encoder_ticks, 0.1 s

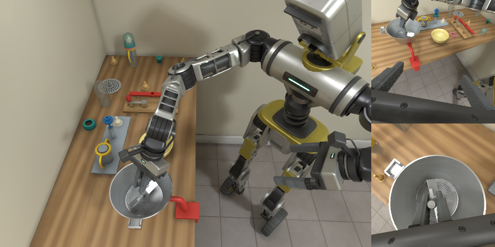R joints 78 21 -67 67 -124 79 34, 653 -125 193, 48 5 -88, 12 -99 0, 13. L joints 56 61 -22 127 -72 78 -16, 369 142 351, 26 -74 -62, -96 -25 -10, 110. Torso joints 475. Camera 778 220 896, -42 -48 -77, -76 65 1
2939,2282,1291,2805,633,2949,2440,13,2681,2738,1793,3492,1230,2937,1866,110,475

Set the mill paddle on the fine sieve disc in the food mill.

2930,2283,1287,2804,628,2939,2441,0,2681,2738,1793,3492,1230,2937,1866,110,475
